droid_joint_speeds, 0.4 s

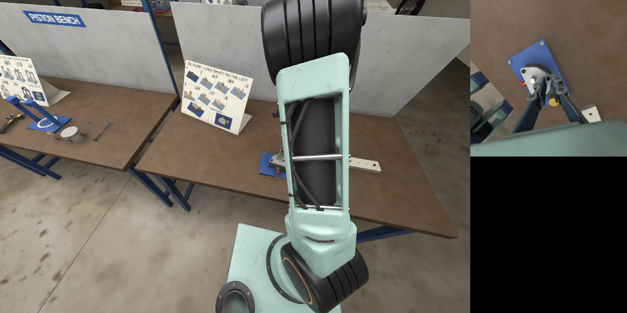R joints -38 34 -42 113 32 45 80, 474 30 97, 0 -1 -100, 98 -22 0, 14. Torso joints 395. Base. Camera -10 151 671, 56 13 -82, 22 -98 0

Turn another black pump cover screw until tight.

[0.37, -0.14, 0.49, 0.00, -0.42, -0.12, -1.86, 0.90, 0.001, 0.000, 0.000, 0.000]
